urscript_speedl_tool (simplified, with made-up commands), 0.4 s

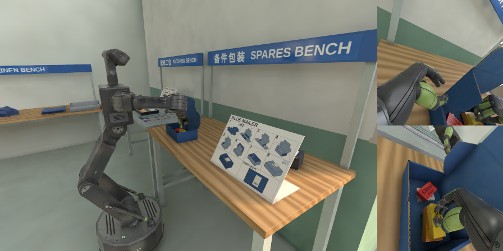R -64 461 1352, 2 100 8, 15 -8 99, 12, tips 15 34 125, 24 60 125, 6 61 125, -10 40 66, -21 39 59. L -86 388 1578, 42 38 -83, -89 0 -45, 24, tips 15 -27 124, 23 -66 126, 7 -66 125, -10 -40 63, -21 -39 57. Base. Camera 543, -1 31 95, 100 3 0

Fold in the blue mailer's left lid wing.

right: speedl(in_tool([0.001, 0.001, 0.000, 0.00, 0.00, 0.00]), a=5)
right: rq_move(211)
right: set_thumb([0.000, 0.000, 0.000])
right: set_index([0.000, 0.000, 0.000])
right: set_middle([0.000, 0.000, 0.000])
right: set_ring([0.000, 0.000, 0.000])
right: set_little([0.000, 0.000, 0.000])
left: speedl(in_tool([-0.001, 0.002, -0.006, 0.00, 0.00, 0.00]), a=5)
left: rq_move(193)
left: set_thumb([0.000, 0.000, 0.000])
left: set_index([0.000, 0.000, 0.000])
left: set_middle([0.000, 0.000, 0.000])
left: set_ring([0.000, 0.001, 0.003])
left: set_little([-0.001, 0.000, 0.003])
set_base([0.000, 0.000, 0.000])
